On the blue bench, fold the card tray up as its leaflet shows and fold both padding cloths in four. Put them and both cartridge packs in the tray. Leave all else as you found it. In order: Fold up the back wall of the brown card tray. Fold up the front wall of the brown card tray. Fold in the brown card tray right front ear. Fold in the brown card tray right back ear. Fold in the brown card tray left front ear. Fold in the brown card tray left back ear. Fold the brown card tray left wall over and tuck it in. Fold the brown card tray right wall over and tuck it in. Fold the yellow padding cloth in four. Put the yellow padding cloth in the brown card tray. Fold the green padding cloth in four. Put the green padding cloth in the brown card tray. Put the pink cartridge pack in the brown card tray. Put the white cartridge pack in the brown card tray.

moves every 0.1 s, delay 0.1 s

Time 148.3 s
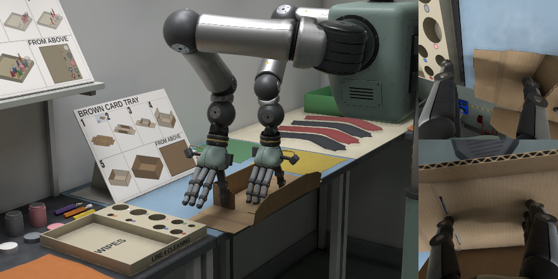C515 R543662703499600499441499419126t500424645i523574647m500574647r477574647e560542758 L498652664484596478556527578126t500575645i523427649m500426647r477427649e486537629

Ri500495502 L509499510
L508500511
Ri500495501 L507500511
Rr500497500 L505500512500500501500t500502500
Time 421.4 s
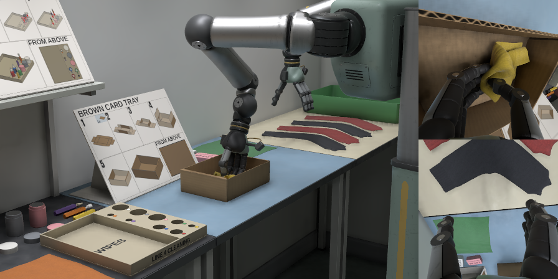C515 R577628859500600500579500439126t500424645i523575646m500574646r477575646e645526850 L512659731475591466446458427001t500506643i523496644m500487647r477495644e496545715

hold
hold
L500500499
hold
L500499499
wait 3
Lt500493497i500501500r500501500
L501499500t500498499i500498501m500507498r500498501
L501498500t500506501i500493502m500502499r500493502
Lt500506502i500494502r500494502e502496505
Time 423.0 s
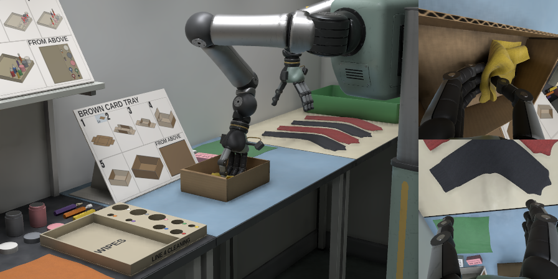C515 R577628859500600500579500439126t500424645i523575646m500574646r477575646e645526850 L512658731475591466446458427009t500514645i523487646m500487646r477487646e496544715

Lt500504500i500495500m500495501r500495500
Lt500501500i500498500m500498500r500498500
L501498499t500504500i500496500m500496500r500496500
L501498500t500502500i500499500m500499500r500499500
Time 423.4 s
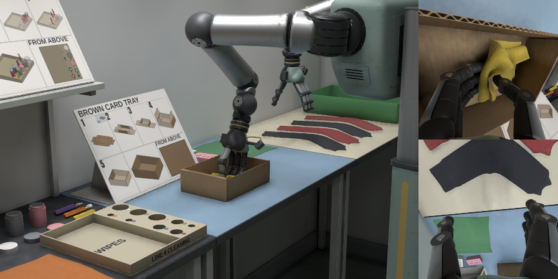C515 R577628859500600500579500439126t500424645i523575646m500574646r477575646e645526850 L512658731475591466446458427016t500518645i523484647m500484647r477483646e496544715

L501498500t500505500i500496500m500496500r500496500
Lt500502500i500499500m500499500r500499500
Lt500504500i500495500m500495500r500496500
Lt500504500i500495500m500495500r500495500
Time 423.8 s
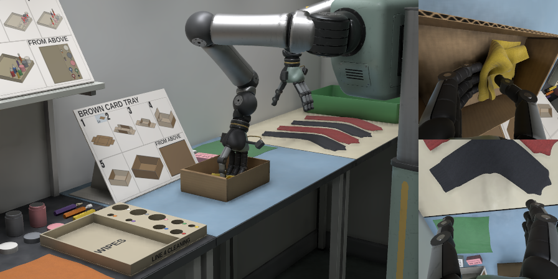C515 R577628859500600500579500439126t500424645i523575646m500574646r477575646e645526850 L512658731475591466446458427023t500521645i523481647m500481646r477481646e496543715

Lt500504500
hold
Lr500499500
L501499500
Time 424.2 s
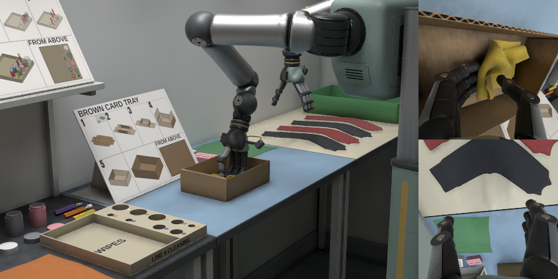C515 R577628859500600500579500439126t500424645i523575646m500574646r477575646e645526850 L512658731475591466446458427031t500525645i523476647m500476647r477476647e496543715

L502498501501500499500
L503498502502500499500
L504498503502500498500
L505498505503500498500
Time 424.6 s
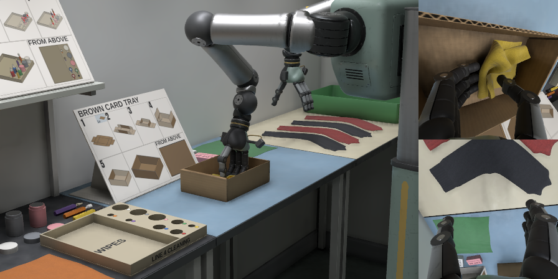C515 R577628859500600500579500439126t500424645i523575646m500574646r477575646e645526850 L513657732476591468446460426032t500525645i523476647m500476647r477476647e496543715

L505497506503500498500
L505497505503500498500
L504495504503500498500
L503492503504500497500
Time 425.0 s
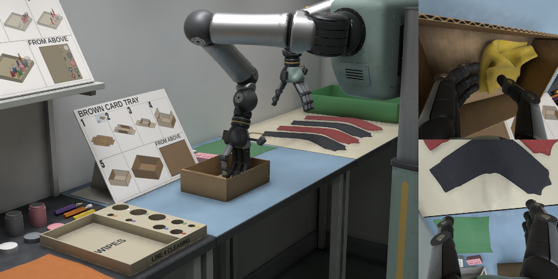C515 R577628859500600500579500439126t500424645i523575646m500574646r477575646e645526850 L515656735479594472444465425032t500525645i523476647m500476647r477476647e495542713

L503490502504500497500
L503488501504500497500
L502486501503500497500e498487488
L502485501503500497500e499489488
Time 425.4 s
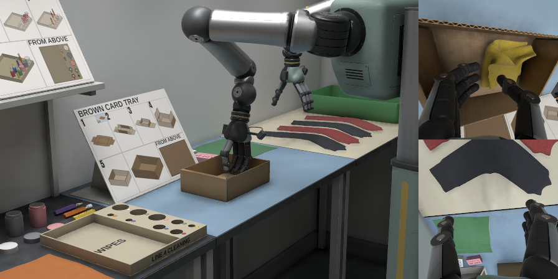C515 R577628859500600500579500439126t500424645i523575646m500574646r477575646e645526850 L516652736483596477443472423032t500525645i523476647m500476647r477476647e494539707

L502483501504500497500e498490482
L502481501505500497500
L502477502506500496500
L503475502506500495500
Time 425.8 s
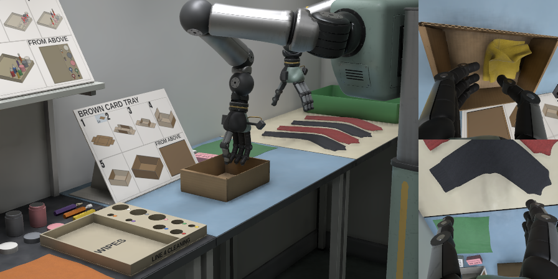C515 R577628859500600500579500439126t500424645i523575646m500574646r477575646e645526850 L516644737488598484442480421032t500525645i523476647m500476647r477476647e493534699

L503473502506500495500
L503475502506500496500
L503484501504500497500
hold
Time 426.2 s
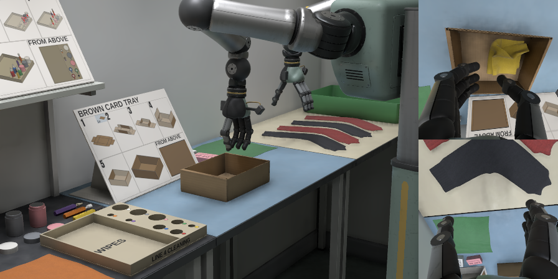C515 R577628859500600500579500439126t500424645i523575646m500574646r477575646e645526850 L517633738494600493440491420032t500525645i523476647m500476647r477476647e493530686

hold
hold
hold
R496502498t500502500i500498500m500498500r500497500 L501500509500505500500t500501500i500499500m500499500r500499500
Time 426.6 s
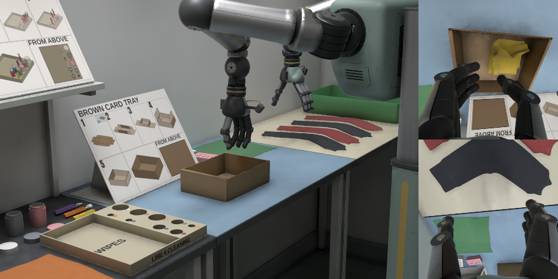C515 R576628859500600500579500439126t500424645i523575646m500574646r477575646e645526850 L518633739495600493440492420032t500525645i523476647m500476647r477476647e493529684

R491504498t500505501i500497501m500497501r500497501 L501500519500510499500t500502500
R489506499t500516505i500491503m500491503r500492503 L500500524501512499500i500498500m500498500r500498500e502495525
R489505499t500501499i500498500m500497500r500498500 L500500524501512499500i500499500m500499500
R489505498t500501498i500497499m500497499r500497499 L501500523501512499500t500502500i500498500m500498500r500498500
